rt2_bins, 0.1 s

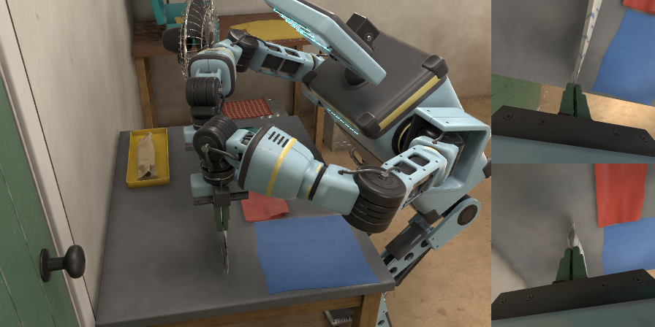R 575 31 913, 1 13 -99, -98 17 1, 2. L 609 237 914, -1 1 -100, -99 17 1, 2. Base. Camera 814 996 1554, -28 -80 -53, -94 34 -2

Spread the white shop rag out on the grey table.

0 128 128 128 128 128 128 247 128 128 128 128 128 128 247 128 128 128
